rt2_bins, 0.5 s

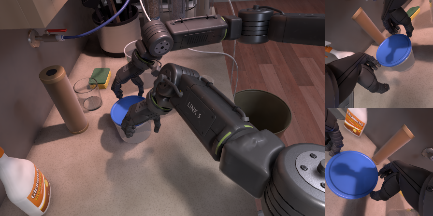R 684 -255 1015, 0 0 -100, 99 12 0, 46, tips 11 11 104, 16 70 105, 3 70 105, -10 71 102, -23 73 92. L 627 -125 1015, -1 0 -100, -100 10 1, 50, tips 13 -8 104, 18 -72 106, 3 -70 105, -10 -71 102, -23 -73 92. Camera 522 270 1506, 9 -69 -72, -100 -6 -7

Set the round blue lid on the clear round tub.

0 129 130 124 128 128 128 101 128 127 129 128 128 128 128 129 128 128 128 128 128 128 128 129 130 118 128 128 128 89 128 128 128 128 128 128 128 128 128 128 128 128 128 128 128
